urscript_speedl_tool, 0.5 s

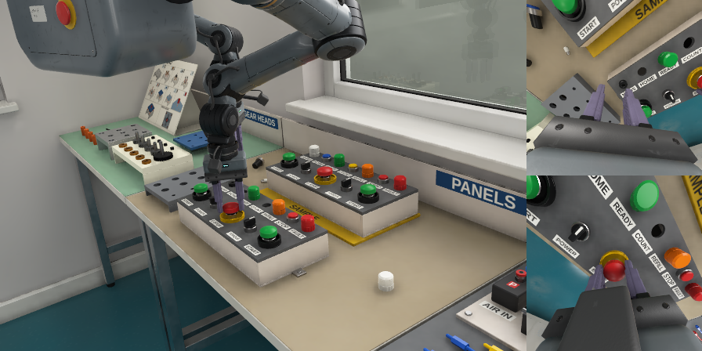R -126 506 1093, 0 100 0, 100 0 4, 38. L -119 447 1308, 0 100 0, -22 0 -98, 34. Base. Camera 601, -4 37 93, 100 10 0

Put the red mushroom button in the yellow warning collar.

speedl(in_tool([0.000, 0.000, 0.004, 0.01, -0.01, -0.01]), a=5) # right
rq_move(122) # right
speedl(in_tool([0.000, 0.000, 0.001, 0.00, 0.00, 0.00]), a=5) # left
rq_move(162) # left
set_base([0.000, 0.000, 0.000])
